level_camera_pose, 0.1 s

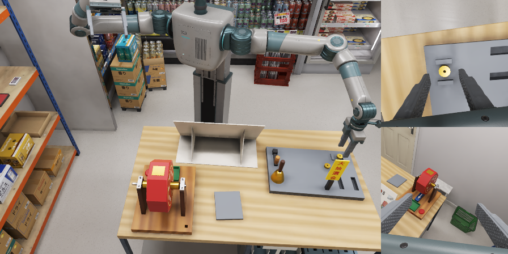R -361 605 1139, 18 51 -84, -93 -20 -32, 128. L 720 1128 912, 0 100 0, -4 0 -100, 57. Base. Camera 1216, -2 72 69, 100 3 0
R410651535518551416407480468128 L680782478500600500496500400057 B500500500

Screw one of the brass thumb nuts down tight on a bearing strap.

L680789478500600500495500400057
